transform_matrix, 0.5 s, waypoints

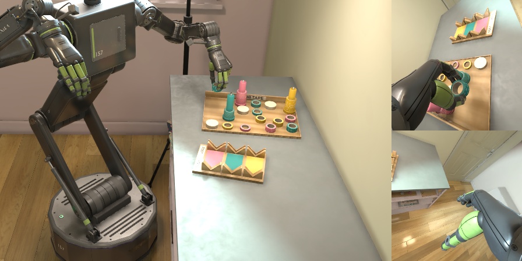R 373 -360 413, 0 0 -100, 100 0 0, 96, tips 15 -12 123, 21 106 124, 4 106 125, -13 107 122, -28 104 102. L 348 350 131, 1 1 -100, -95 32 -1, 33, tips 15 -22 124, 23 -70 125, 6 -72 125, -10 -40 58, -21 -40 52. Base. Camera 1393 -1064 1081, -52 65 -56, 75 65 5
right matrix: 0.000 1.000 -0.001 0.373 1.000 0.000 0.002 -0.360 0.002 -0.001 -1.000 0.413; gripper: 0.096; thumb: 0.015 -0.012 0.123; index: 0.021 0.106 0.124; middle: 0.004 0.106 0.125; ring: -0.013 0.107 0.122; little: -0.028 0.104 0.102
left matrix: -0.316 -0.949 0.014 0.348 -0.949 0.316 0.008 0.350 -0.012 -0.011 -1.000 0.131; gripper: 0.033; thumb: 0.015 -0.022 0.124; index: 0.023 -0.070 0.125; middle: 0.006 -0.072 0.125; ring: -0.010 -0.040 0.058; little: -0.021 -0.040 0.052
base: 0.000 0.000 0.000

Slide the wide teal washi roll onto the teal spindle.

right matrix: 0.000 1.000 -0.001 0.375 1.000 0.000 0.001 -0.360 0.001 -0.001 -1.000 0.412
left matrix: -0.197 -0.980 0.008 0.428 -0.980 0.197 0.008 0.347 -0.009 -0.006 -1.000 0.183; gripper: 0.019; thumb: 0.015 -0.033 0.122; index: 0.024 -0.067 0.125; middle: 0.006 -0.067 0.124; ring: -0.011 -0.042 0.056; little: -0.022 -0.041 0.051
